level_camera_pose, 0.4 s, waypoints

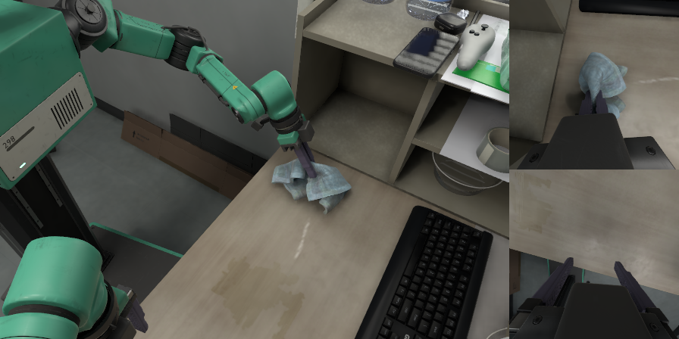R -176 555 156, 0 100 0, -37 0 -93, 80. L 140 687 606, 44 88 -18, -36 0 -93, 6. Camera 739, 0 75 66, 100 0 0
R456639289500600500463500407080 L535672401544588482464500407006

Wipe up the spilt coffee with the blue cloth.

L536677403545588483464500407006
